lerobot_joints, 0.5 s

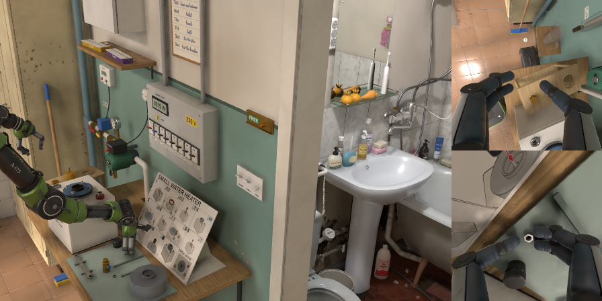R joints 0 21 45 39 -41 116, 608 -172 9, 0 0 -100, -77 -64 0, 19, tips 0 -18 129, 12 17 131, -12 18 131. L joints 33 6 111 37 -75 121, 550 439 297, 31 14 -94, 87 -44 22, 42, tips 0 30 146, 12 -28 146, -12 -29 147. Torso joints 816. Base. Camera -408 -1610 1207, 68 62 -40, 67 -74 1
{"right_j1.pos": -0.4, "right_j2.pos": 21.3, "right_j3.pos": 45.4, "right_j4.pos": 39.0, "right_j5.pos": -40.7, "right_j6.pos": 116.1, "right_grip.pos": 15, "right_thumb_x.pos": 0.0, "right_thumb_y.pos": -18.3, "right_thumb_z.pos": 129.2, "right_index_x.pos": 11.5, "right_index_y.pos": 17.2, "right_index_z.pos": 130.7, "right_middle_x.pos": -11.5, "right_middle_y.pos": 17.6, "right_middle_z.pos": 130.7, "left_j1.pos": 32.9, "left_j2.pos": 6.1, "left_j3.pos": 111.0, "left_j4.pos": 36.8, "left_j5.pos": -75.3, "left_j6.pos": 120.6, "left_grip.pos": 33, "left_thumb_x.pos": 0.0, "left_thumb_y.pos": 30.0, "left_thumb_z.pos": 145.6, "left_index_x.pos": 11.5, "left_index_y.pos": -28.5, "left_index_z.pos": 146.4, "left_middle_x.pos": -11.5, "left_middle_y.pos": -28.9, "left_middle_z.pos": 146.6, "t1.pos": 816.1, "forward.pos": 0.0, "left.pos": 0.0, "turn_left.pos": 0.0}

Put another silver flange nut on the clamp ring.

{"right_j1.pos": -0.2, "right_j2.pos": 21.6, "right_j3.pos": 44.9, "right_j4.pos": 39.2, "right_j5.pos": -40.6, "right_j6.pos": 115.6, "right_grip.pos": 5, "right_thumb_x.pos": 0.0, "right_thumb_y.pos": -13.0, "right_thumb_z.pos": 129.2, "right_index_x.pos": 11.5, "right_index_y.pos": 9.7, "right_index_z.pos": 130.8, "right_middle_x.pos": -11.5, "right_middle_y.pos": 10.1, "right_middle_z.pos": 130.8, "left_j1.pos": 32.9, "left_j2.pos": 6.1, "left_j3.pos": 111.0, "left_j4.pos": 36.8, "left_j5.pos": -75.3, "left_j6.pos": 120.6, "left_grip.pos": 33, "left_thumb_x.pos": 0.0, "left_thumb_y.pos": 29.9, "left_thumb_z.pos": 145.0, "left_index_x.pos": 11.5, "left_index_y.pos": -28.7, "left_index_z.pos": 146.4, "left_middle_x.pos": -11.5, "left_middle_y.pos": -29.0, "left_middle_z.pos": 146.7, "t1.pos": 816.0, "forward.pos": 0.0, "left.pos": -0.1, "turn_left.pos": 0.0}
